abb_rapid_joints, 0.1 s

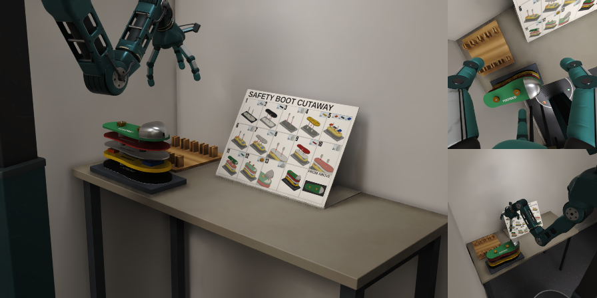R joints -1 23 116 12 -87 159, 565 26 397, 25 -5 -97, -89 -41 -21, 143, tips 0 -80 153, 69 40 153, -69 40 153. Torso joints 839. Base. Camera -850 -1053 662, 81 52 -27, 54 -84 0
MoveAbsJ [-1.4,23.0,115.5,11.9,-87.0,159.2], vmax, fine, tool0;
g_MoveTo 142.8;
Set_thumb [0.0,-80.1,152.6];
Set_index [68.9,39.8,152.5];
Set_middle [-68.7,39.7,152.5];
Set_torso [838.6];
Set_base [0.0,0.0,0.0];

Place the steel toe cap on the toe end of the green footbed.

Stop;
